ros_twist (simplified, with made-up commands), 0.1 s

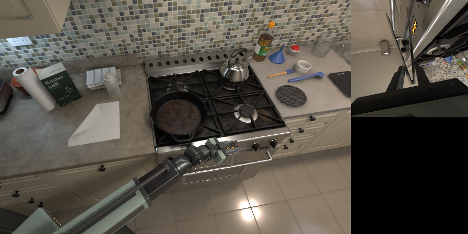R 853 -306 1000, 79 -41 -45, 48 88 4, 29. Camera 325 -352 1857, 48 35 -80, 58 -82 -1

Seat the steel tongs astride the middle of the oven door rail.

twist: {linear: {x: 0.001, y: 0.000, z: -0.119}, angular: {x: 0.00, y: 0.00, z: 0.00}}
gripper: {position: 0.028}
